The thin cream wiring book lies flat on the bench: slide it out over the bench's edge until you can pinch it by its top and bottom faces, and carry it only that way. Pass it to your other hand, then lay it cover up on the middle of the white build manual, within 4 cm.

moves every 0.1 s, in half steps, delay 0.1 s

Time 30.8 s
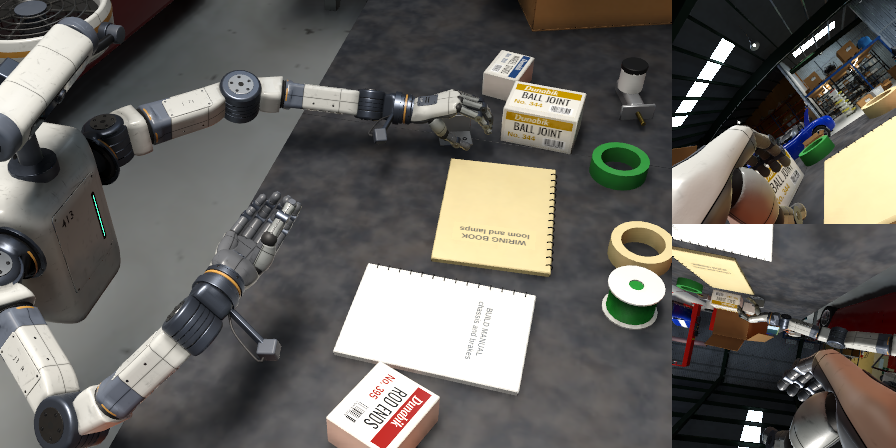C543 R480697473557440555497566575046t515516624i521577626m504578625r488578622l472580609e401751422 L563754593575566489435575510042t515481624i521426625m504424625r487422621l473420609e446731598

Lm500499500
R505500503503498504500
R518500509514496512500
R536498520529496525500
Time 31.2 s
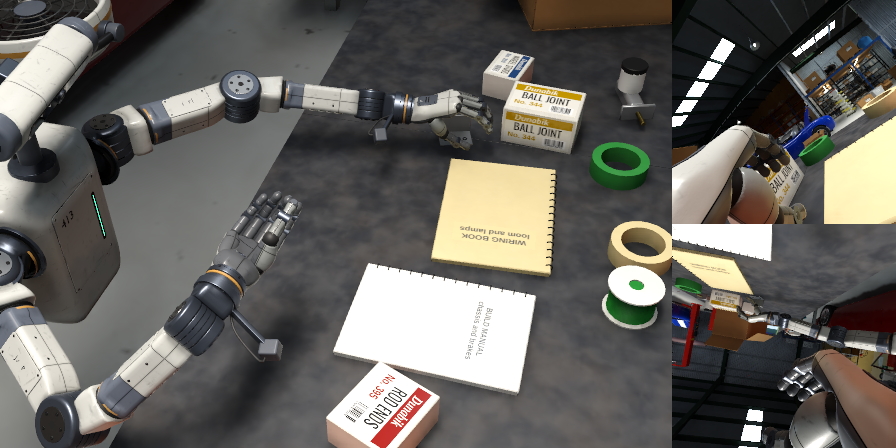C543 R481697473558440555494564577046t515516624i521577626m504578625r488578622l472580609e402751423 L563754593575566489435575510046t515484625i521422625m504423625r487422621l473420609e446731598

R554500528542494539500e526498521
R571506540553492553500e534492528
R587516551563490565500e542494541
R601532562570490578500e548490550
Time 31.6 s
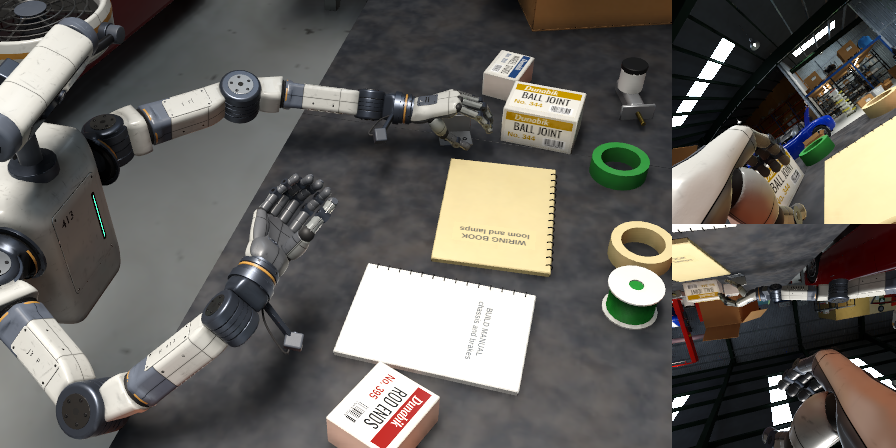C543 R495698480575446538474529592046t515516624i521577626m504578625r488578622l472580609e408750428 L563754593575566489435575510047t515484625i521422625m504423625r487422621l473420609e446731598

R609550571574492588500e550488558
R609566579573496594500e549484564
R606584586574502598500e546484571
R595594584571508594500e540482574
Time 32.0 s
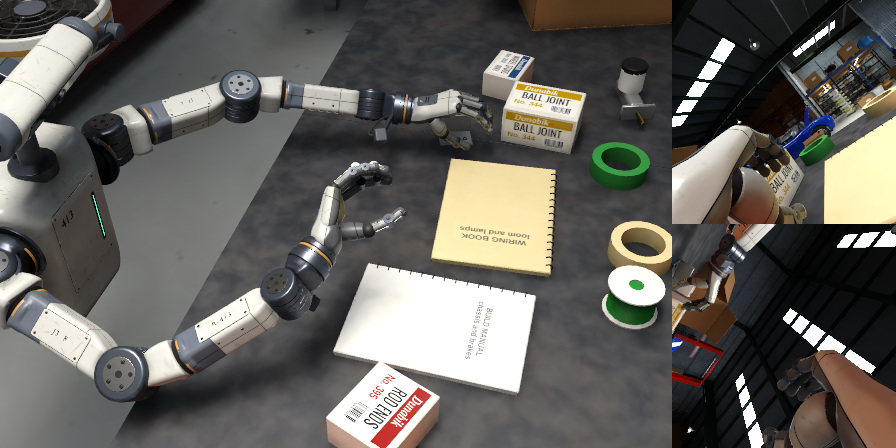C543 R519712495597489523474457587046t515516624i521577626m504578625r488578622l472580609e419747441 L563754593575566489435575510047t515484625i521422625m504423625r487422621l473420609e446731598

R584602576566516591500
R567600563560522582500
R552592549554530571500
R539580533548534558500
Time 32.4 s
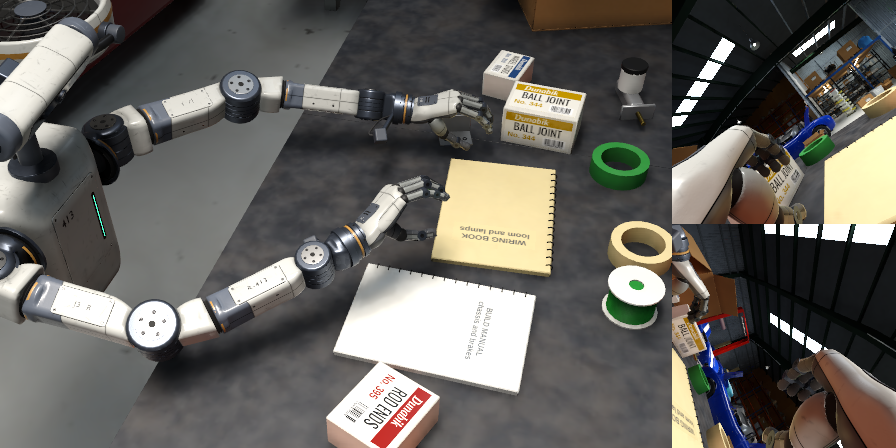C543 R536735510589541519526420554046t515516624i521577626m504578625r488578622l472580609e427743457 L563754593575566489435575510047t515484625i521422625m504423625r487422621l473420609e446731598

R528562519541534545500e511480559
R520546508533532532500e507478549
R513528502524530522500e503480538
R508518499517522515500
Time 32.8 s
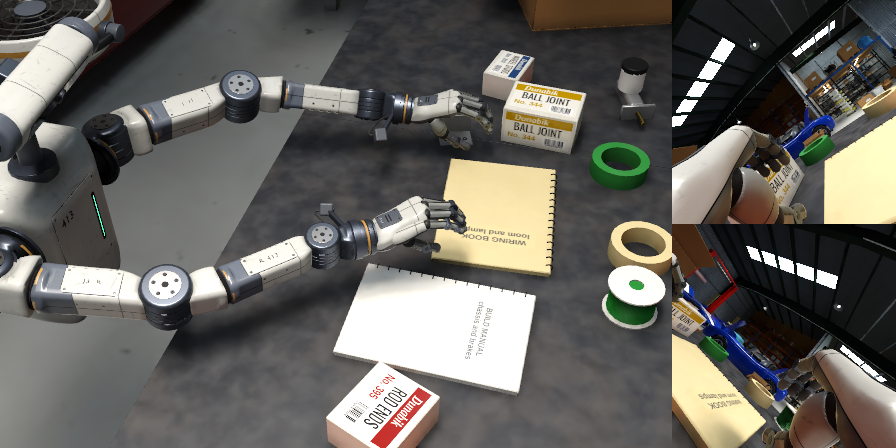C543 R541749514577562513559422520046t515516624i521577626m504578625r488578622l472580609e430739470 L563754593575566489435575510047t515484625i521422625m504423625r487422621l473420609e446731598

R504510497510514508500
R502502500505506503500
hold
R500500500
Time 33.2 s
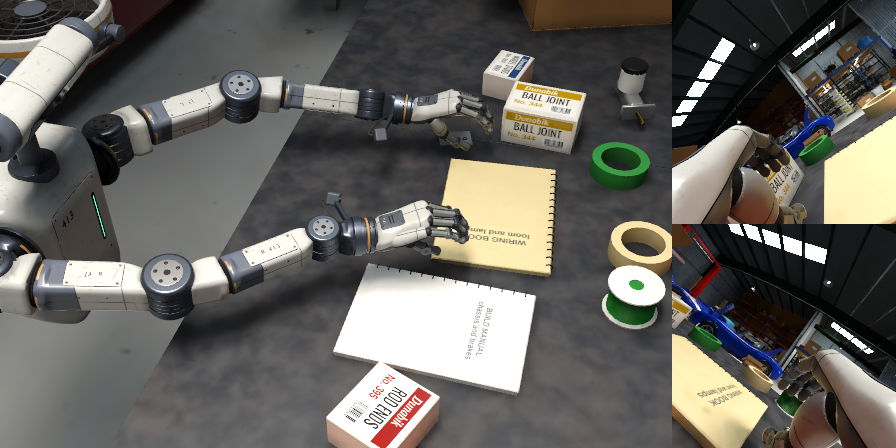C543 R542751514575566511565425509046t515516624i521577626m504578625r488578622l472580609e430737475 L563754593575566489435575510047t515484625i521422625m504423625r487422621l473420609e446731598

hold
R500502500t500505500i500494500m500495500r500495500l500495500
R500510500l500494500 L500506500
R502522500i500495500m500495500r500495500 L500514502
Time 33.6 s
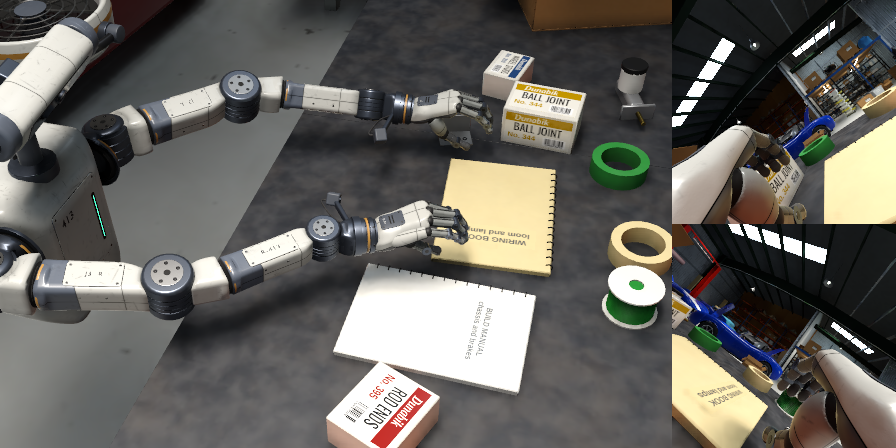C543 R542751514575566511565425509041t515519624i521574626m504575625r488576622l472577609e430737475 L563754593575566489435575510047t515484625i521422625m504423625r487422621l473420609e446731598

R504532499t500499500m500499500r500496500l500497500 L502522500
R504538501t500506499i500495499m500498499 L502524500
R504538499t500502500i500499500m500498500r500499500 L500524500
R502532500t500506499i500497499m500498500 L500520500
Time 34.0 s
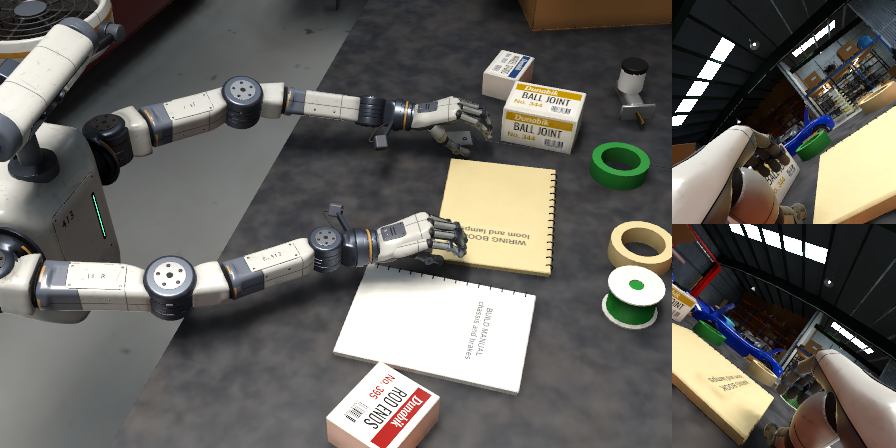C543 R543758514575566511565425509032t515523624i521568625m504572625r488571622l472573609e429741477 L563759593575566489435575510047t515484625i521422625m504423625r487422621l473420609e447734597

R502524498t500500501i500502500 L500514500
R502514500 L500510500
R502508500 L502508500
Rt500498500 Lt499502500
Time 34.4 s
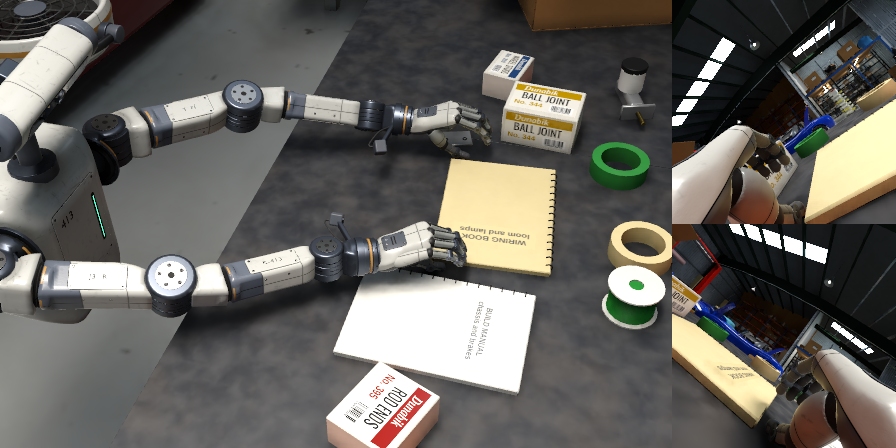C543 R543762513575566511565424510030t515525624i521570625m504570625r488571622l472573609e429743481 L563761593575566489435576510044t516481624i521422625m504423625r487422621l473420609e447736597

Lt499503500
Rt499496500 Lt499504500
R500502500t499495500 L500504500t499505500
R500500500t499494501 L501500494
R500498500 L499496486t500506500
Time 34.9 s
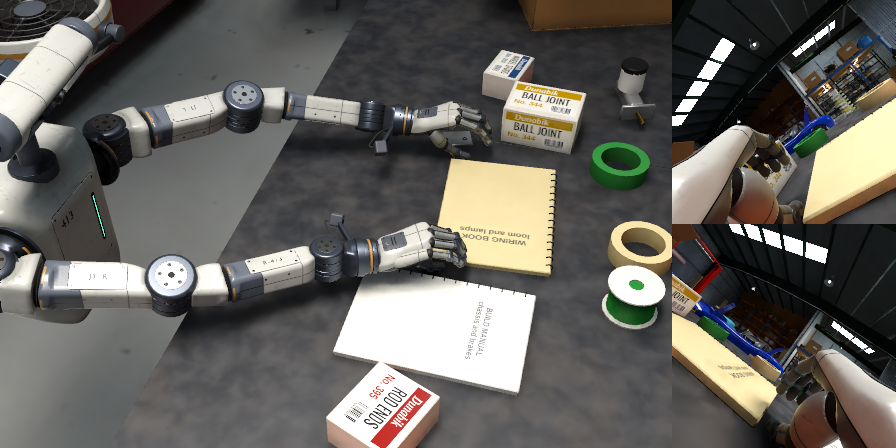C543 R543763513575566511565425509029t515526624i521570625m504570625r488571622l472573609e429743481 L563761593575566489435575510043t514481624i521422625m504423625r487422621l473420609e447736596

R500496500t499494501 L490498481t501506500
Rt500494501 L481502483
L475502484t501504501
Rt500495501 L478502480t502504501
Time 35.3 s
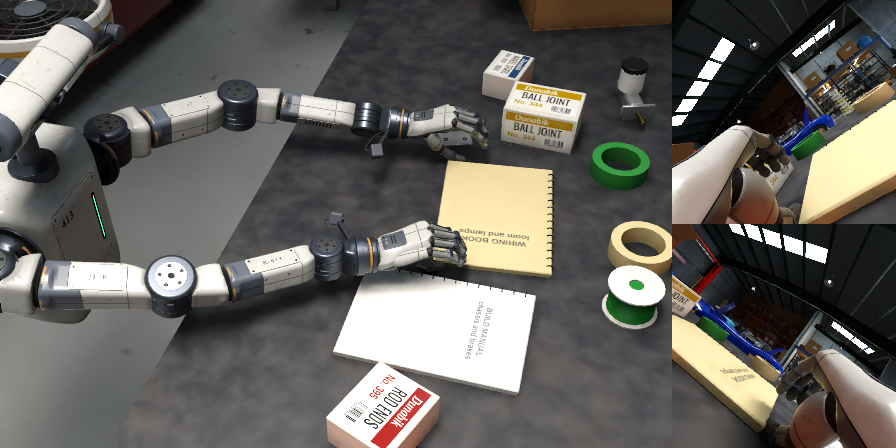C543 R543762513575566511565425509032t515524624i521570625m504570625r488571622l472573609e429743481 L561761589575566489435575510046t514484624i521422625m504423625r487422621l473420609e444738601

L483500485
R491500506 L483500495
R476502513500498500500e503508451 L480500504498502500500t505504500
R457504520t504496500e495508432 L467502510498504500500t505503500
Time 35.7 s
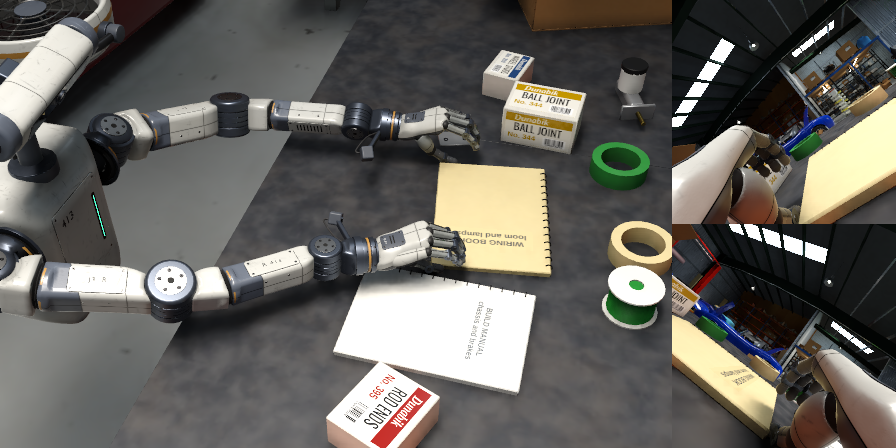C543 R542762513575566511565425509033t512522624i521570625m504570625r488571622l472573609e429744478 L556761587575566489435575510047t512485624i521422625m504423625r487422621l473420609e439747605

R442506525500496500500e493510430 L456502514498506500500t505502500
R428506530t506497500 L446502518500506500500t505501501
R420506531502496502500t506497501 L443502519500506500500t505501501
R420504531502494502500t507496501 L441502519498508500500
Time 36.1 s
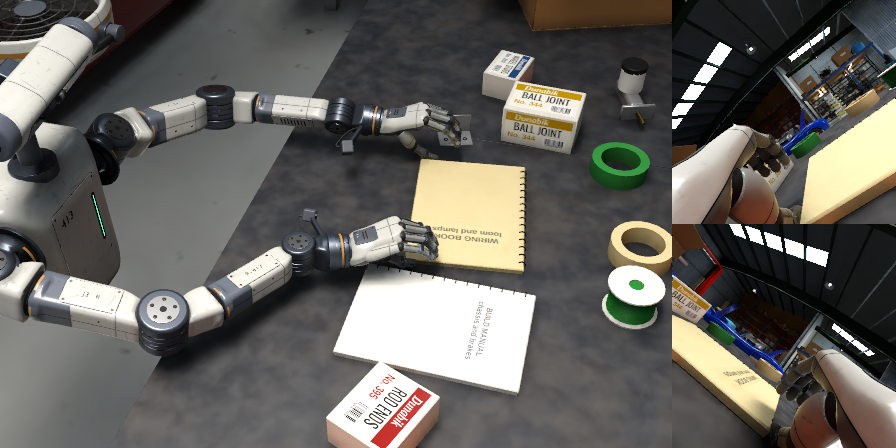C543 R529762517575565511564424511032t512523624i521570625m504570625r488571622l472573609e428746464 L546761591574566486436575513048t514485625i521422625m504423625r487422621l473420609e431747613

R428504530 L444502517498508500500t505501500
R444504527t507496501 L458502512
R463504519500498502500 L473502507498504500500t506501500
R480504514t508496501 L486502503
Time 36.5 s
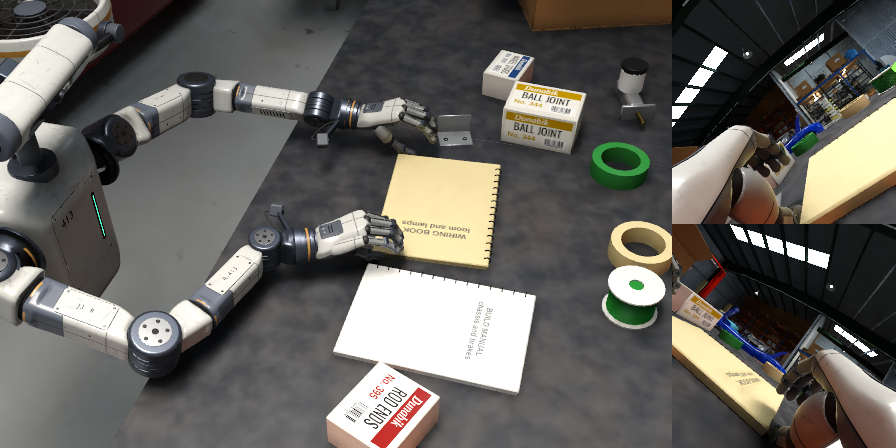C543 R516762522575565513564424512032t513523624i521570625m504570625r488571622l472573609e425750456 L535761595574566483436576516047t514485625i521422625m504423625r487422621l473420609e420745621

hold
Lt506500500
R498504509t509496502
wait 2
Rt509495501 L504502497t507501500
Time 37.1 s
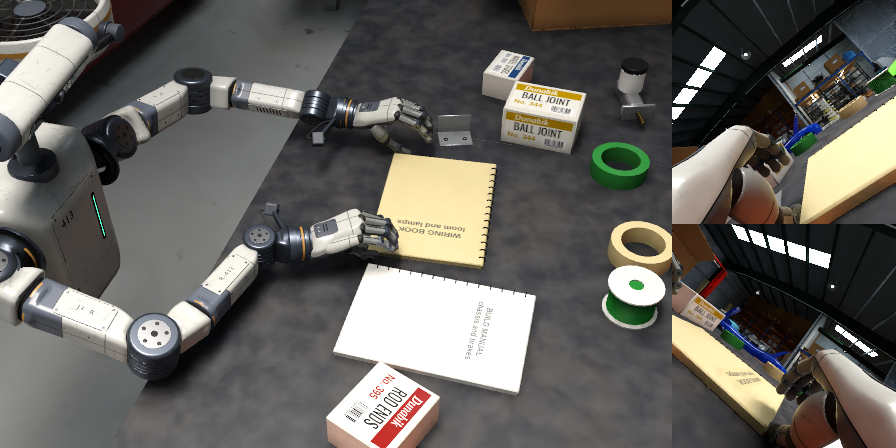C543 R514761522574566513564424512031t513524625i521570625m504570625r488571622l472573609e425750455 L534761595573566482436575516047t514484624i521422625m504423625r487422621l473420609e419743623

Rt510495500e499498504 Le501502496
R498506511e497496507 Le503500495
R498508511e495494507 Lt507500500e503500493
Rt510495501e495494507 Le503498493
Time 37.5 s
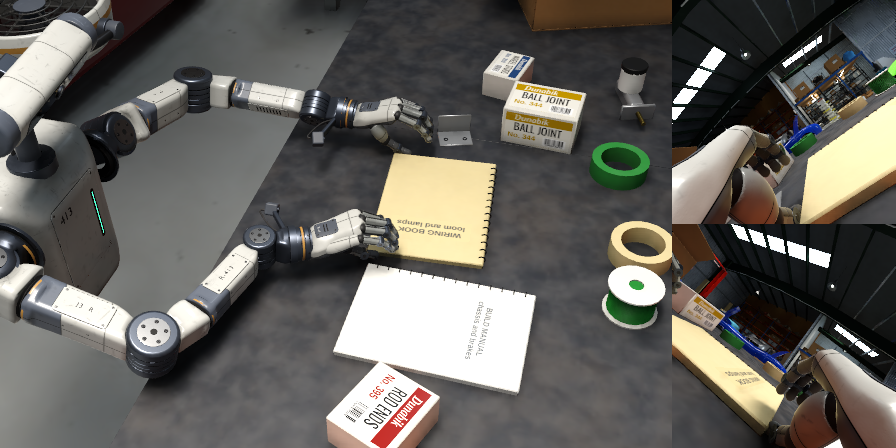C543 R514762522574566513564425512032t514524624i521570625m504570625r488571622l472573609e425749456 L534761595573566482436575516047t514485624i521422625m504423625r487422621l473420609e419742622

Re496492509 L504504497t508499500e502496491
Re494490509 Le502494491
Re494488511 Le502490489
Re492488512 Le504490489
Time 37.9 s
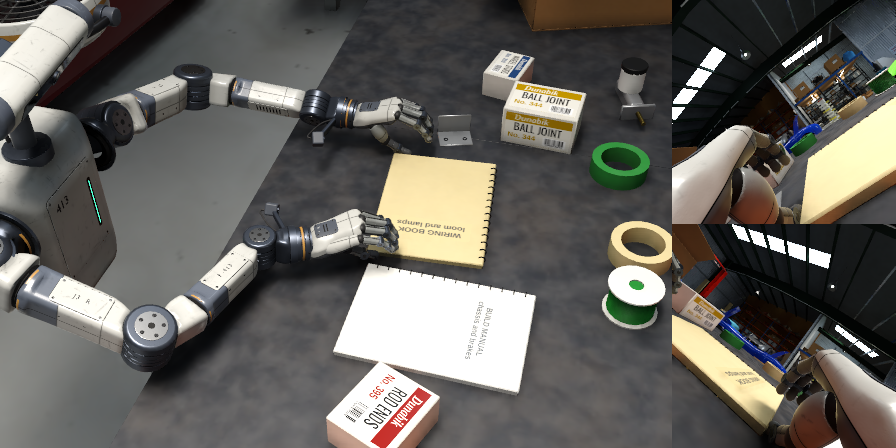C543 R514762522574566512564425512032t515524624i521570625m504570625r488571622l472573609e424746456 L534761595573566482436575517047t514485624i521422625m504423625r487422621l473420609e419740621

Re492488514 Le504488489
Re492486514 Le504488489
Re492486514 Lt508498500e504488487
Re491486516 Le504486487
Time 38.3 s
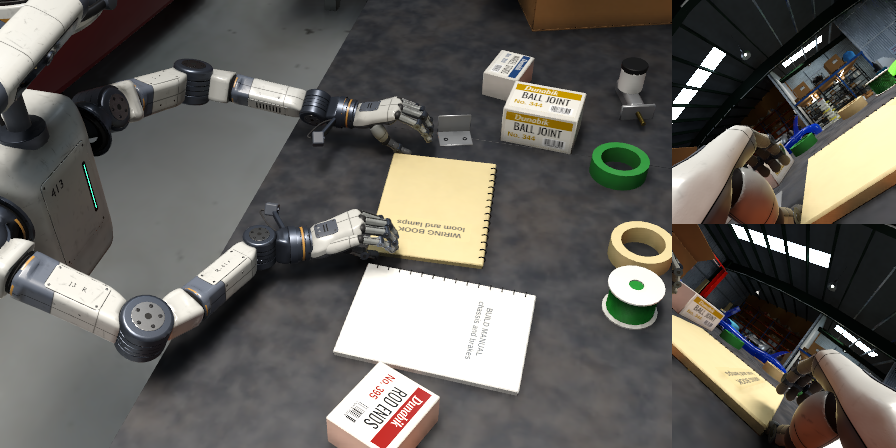C543 R514762522575566512564424512032t515524624i521570625m504570625r488571622l472573609e422742458 L534760595573566482436575516047t515485624i521422625m504423625r487422621l473420609e419736620

Re491484516 Le506484487
R498506513e491484518 Le506484487
Re491484518 Le505484485
Re491482518 Lt507498500e507484484
